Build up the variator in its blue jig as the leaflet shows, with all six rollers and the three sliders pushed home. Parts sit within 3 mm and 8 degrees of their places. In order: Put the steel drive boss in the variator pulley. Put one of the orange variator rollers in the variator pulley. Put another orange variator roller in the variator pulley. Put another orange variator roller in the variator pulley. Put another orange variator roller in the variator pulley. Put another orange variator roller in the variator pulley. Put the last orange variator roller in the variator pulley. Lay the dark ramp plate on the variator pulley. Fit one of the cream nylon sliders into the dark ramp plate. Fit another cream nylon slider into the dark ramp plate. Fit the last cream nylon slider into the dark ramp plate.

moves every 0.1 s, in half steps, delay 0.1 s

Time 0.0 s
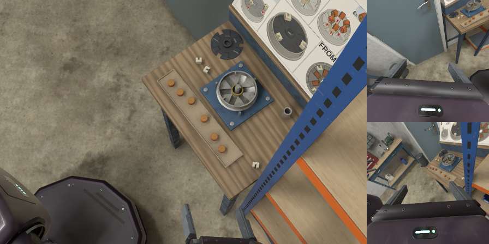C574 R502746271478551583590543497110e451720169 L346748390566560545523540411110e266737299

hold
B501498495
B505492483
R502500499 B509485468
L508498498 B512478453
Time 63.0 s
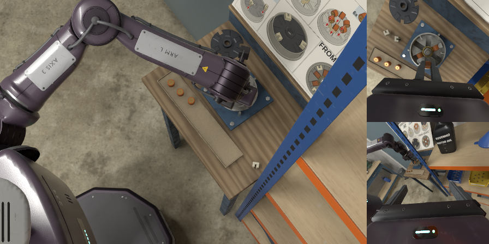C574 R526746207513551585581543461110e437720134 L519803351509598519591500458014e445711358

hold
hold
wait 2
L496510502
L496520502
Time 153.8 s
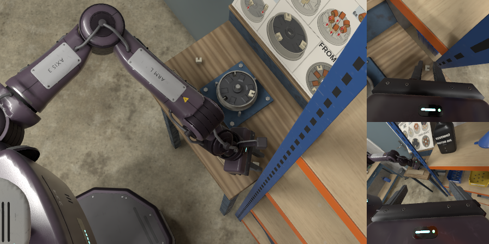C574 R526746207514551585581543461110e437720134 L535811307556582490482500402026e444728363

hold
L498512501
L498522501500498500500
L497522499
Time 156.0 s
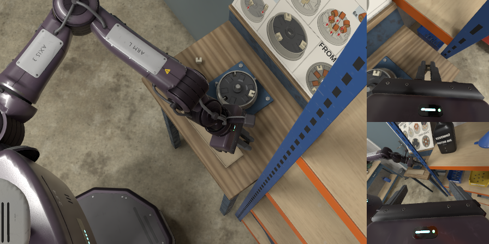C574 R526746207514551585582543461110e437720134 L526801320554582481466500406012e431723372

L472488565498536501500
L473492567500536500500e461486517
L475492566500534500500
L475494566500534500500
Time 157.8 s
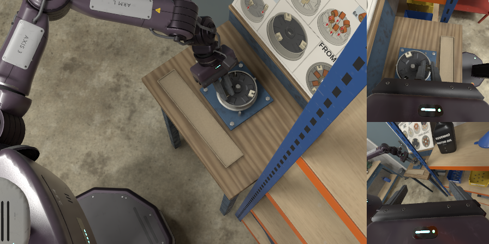C574 R526746207514551585581543461110e437720134 L514802351534582454420500440012e417719379

L499506498500502500500
L497508499
L498508501
L498508501
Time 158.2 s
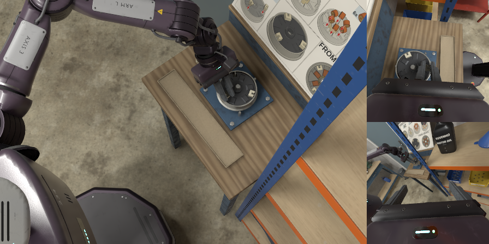C574 R526746207513551585581543461110e437720134 L515803350534582454420500441012e418719378

L496510500
L496510500
L496512500
L498510501
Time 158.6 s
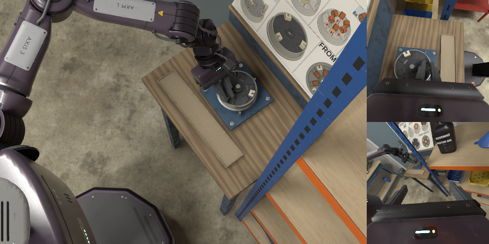C574 R526746207514551585581543461110e437720134 L514806350533582454420500441012e418720378

L498504501
hold
hold
L498500501500500500510
L498500501500500500507
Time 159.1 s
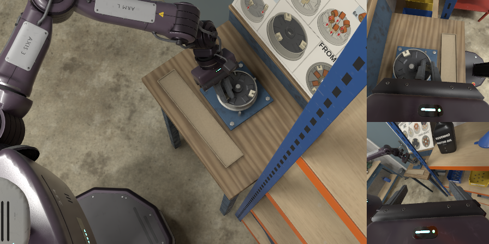C574 R526746207513551585581543461110e437720134 L514807350534582454420500441012e419721378

hold
hold
hold
hold
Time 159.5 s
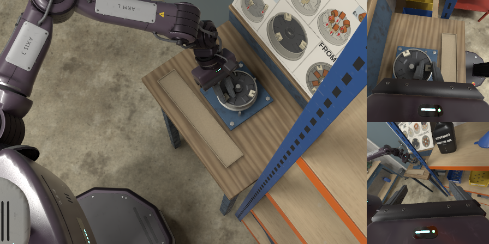C574 R526746207514551585581543461110e437720134 L515807350533582454420500441019e419721378

L497492499
L497480499
L495470507499496498500
L489464517499486498500
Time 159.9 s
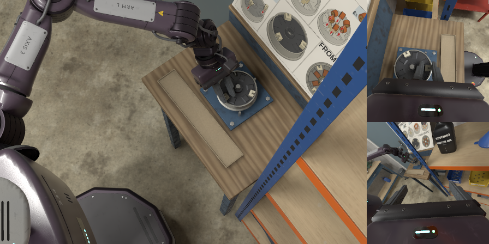C574 R526746207513551585581543461110e437720134 L515804350534582454420500440019e418720378

L481472528500476500507
L478492539500468500500
L477508545499464498500
L475512546499462498500
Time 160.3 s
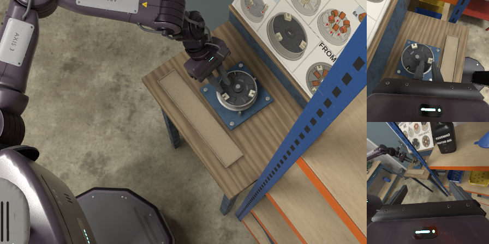C574 R526746207513551585581543461110e437720134 L511801357543582462433500425023e409720381

L475512546500462500500
L475514546500464500500
L476512547499462498500
L473512547499462498500e459502504
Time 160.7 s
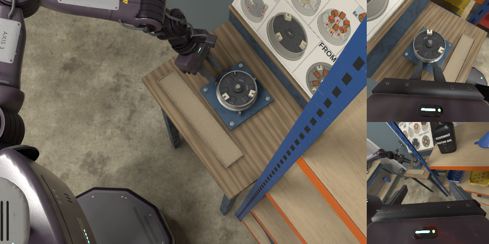C574 R526746207514551585581543461110e437720134 L506804368552582475458500409026e398723383

L473512547499464498500e466504500
L473512547502464499500e466508500
L474512544502464499500e470510500
L478508539499468498500
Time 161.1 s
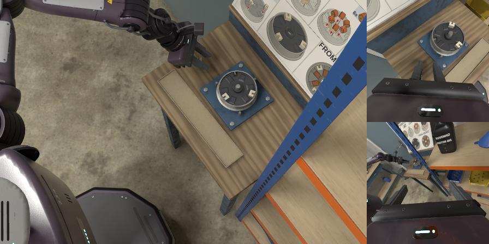C574 R526746207513551585581543461110e437720134 L500807378558581491485500401026e389724383

L482514530500476500500
L489522517500486500500
L493520508500492500500
hold
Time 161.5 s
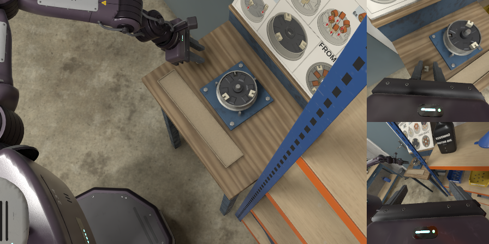C574 R526746207514551585581543461110e437719134 L497811384559581500501500400026e386726383

hold
hold
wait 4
L499500498
hold
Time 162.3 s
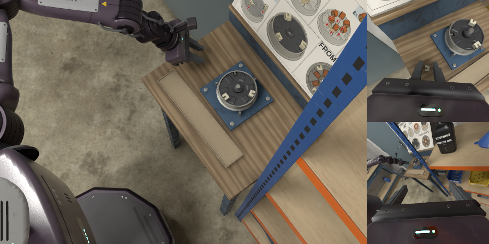C574 R526746207514551585581543461110e437719134 L497811384559581501502500400026e386726383

hold
hold
L499512498
L499522498
L498524501
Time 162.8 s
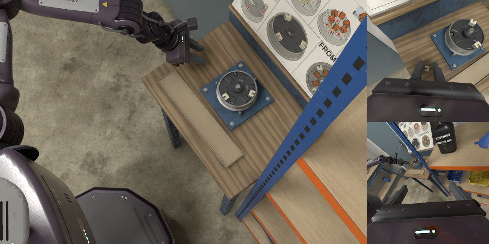C574 R526746207514551585581543461110e437719134 L497812384559581501502500400026e386727383

L498518501
L497514499
L497512499500500500480
L497508499
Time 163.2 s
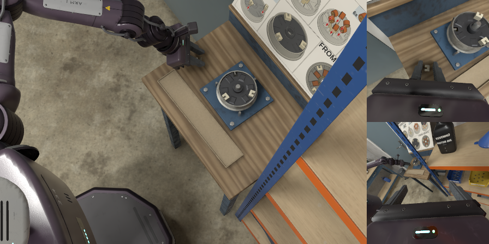C574 R526746207513551585581543461110e437719134 L497817384559581501502500400026e388728383

hold
L498500501
hold
hold
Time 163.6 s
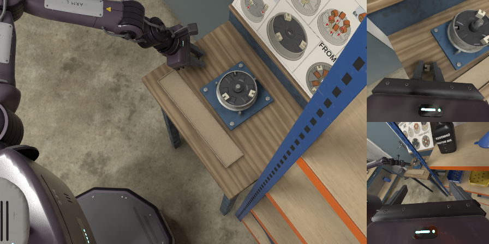C574 R526746207514551585581543461110e437719134 L497818384559581501502500400015e388728383

hold
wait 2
L504470495
L515440490
L537430475500496500500
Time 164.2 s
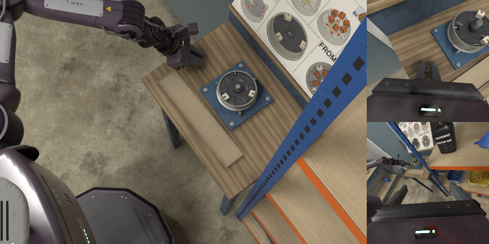C574 R526746207514551585581543461110e437720134 L498816384559581501502500400012e388728383

L559434461500492500500e556474499
L571436454500492500500
L572444456500492500500
L565470460502492499500
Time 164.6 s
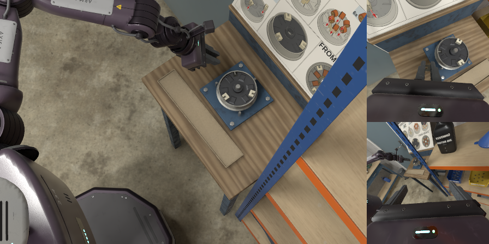C574 R526746207514551585581543461110e437720134 L507803378559581503506500400012e397723383

L552498465502494499500
L531518478
L515526490
L503518496
